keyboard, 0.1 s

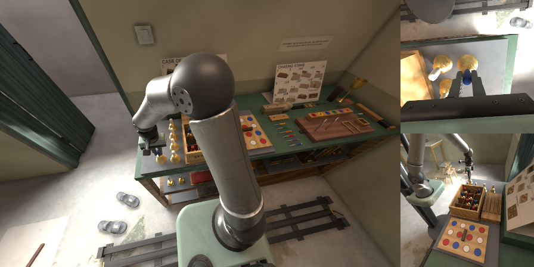R -212 584 352, 0 100 0, -98 0 -18, 16. Camera 703, 0 77 63, 100 0 0

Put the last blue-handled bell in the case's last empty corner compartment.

> d7 r21 w1 x16
